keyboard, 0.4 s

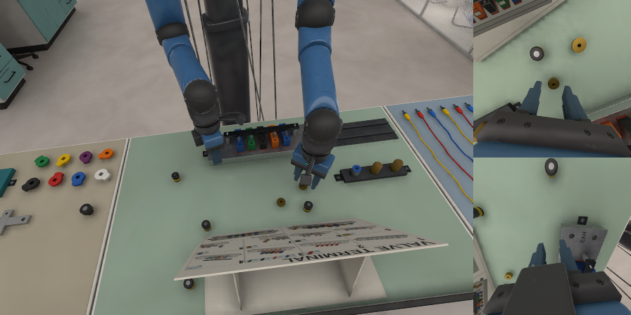R -107 572 438, 0 100 0, -35 0 94, 30. L 159 613 365, 0 100 0, -83 0 57, 42. Base. Camera 659, -6 80 60, 100 7 0

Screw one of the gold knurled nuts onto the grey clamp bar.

L> a3 f6 s1
